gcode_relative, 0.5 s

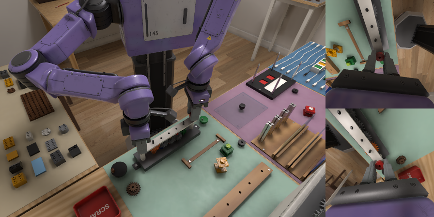R 478 -208 897, 0 0 -100, 99 -10 0, 25. L 406 -4 897, 0 0 -100, -99 10 0, 24. Base. Camera 829 -254 1404, -67 22 -71, 31 95 0

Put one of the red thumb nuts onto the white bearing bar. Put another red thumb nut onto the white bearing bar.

T1 G91 G1 X0.1 Y-0.7 Z-4.8 A0.0 B0.0 C0.0 S0.0
T2 G91 G1 X0.0 Y-0.4 Z-4.8 A0.0 B0.0 C0.0 S0.3
